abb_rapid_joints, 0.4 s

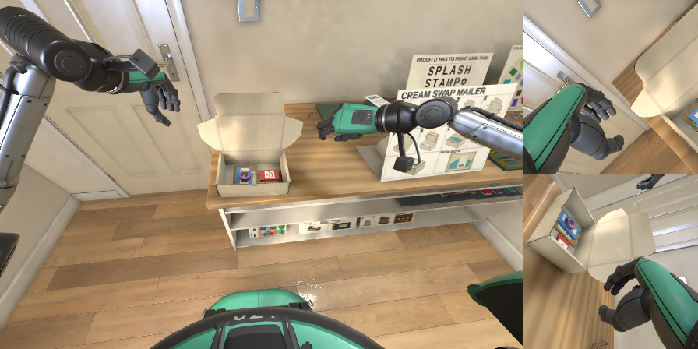R joints 44 79 -42 118 94 -36 -56, 515 -238 988, 56 0 -83, 25 95 17, 24, tips 16 29 123, 23 68 125, 7 68 124, -10 40 65, -22 39 59. L joints 49 44 -23 121 45 -89 29, 525 191 1071, 18 -4 -98, -96 20 -18, 34, tips 15 -22 124, 21 -71 125, 4 -72 125, -12 -72 122, -27 -74 109. Torso joints 263. Base. Head -4 45. Camera 125 -5 1311, 63 -5 -78, -7 -100 1
T_ROB_R: MoveAbsJ [44.4,78.9,-42.0,117.5,93.6,-36.1,-55.8], vmax, fine, tool0;
T_ROB_R: g_MoveTo 24.1;
T_ROB_R: Set_thumb [15.6,28.9,123.3];
T_ROB_R: Set_index [23.4,68.0,124.7];
T_ROB_R: Set_middle [6.5,68.1,124.4];
T_ROB_R: Set_ring [-9.8,39.8,65.1];
T_ROB_R: Set_little [-21.6,39.5,58.9];
T_ROB_L: MoveAbsJ [48.7,44.2,-22.9,121.1,44.7,-89.3,29.4], vmax, fine, tool0;
T_ROB_L: g_MoveTo 34.1;
T_ROB_L: Set_thumb [14.6,-22.3,124.1];
T_ROB_L: Set_index [20.8,-71.2,125.2];
T_ROB_L: Set_middle [3.8,-71.6,124.8];
T_ROB_L: Set_ring [-12.5,-71.8,121.5];
T_ROB_L: Set_little [-27.4,-73.9,108.9];
Set_torso [263.2];
Set_base [0.0,0.0,0.0];
Set_head [-3.9,44.9];

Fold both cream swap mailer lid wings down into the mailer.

T_ROB_R: MoveAbsJ [46.7,65.5,-36.9,97.3,119.1,-60.2,-105.3], vmax, fine, tool0;
T_ROB_R: g_MoveTo 30.1;
T_ROB_R: Set_thumb [14.9,23.9,124.7];
T_ROB_R: Set_index [23.2,69.3,125.3];
T_ROB_R: Set_middle [6.5,69.4,125.0];
T_ROB_R: Set_ring [-9.9,40.2,66.3];
T_ROB_R: Set_little [-21.5,39.3,59.4];
T_ROB_L: MoveAbsJ [69.9,26.1,-36.2,104.3,38.7,-103.5,36.5], vmax, fine, tool0;
T_ROB_L: g_MoveTo 34.4;
T_ROB_L: Set_thumb [13.8,-22.3,124.1];
T_ROB_L: Set_little [-28.0,-73.8,108.9];
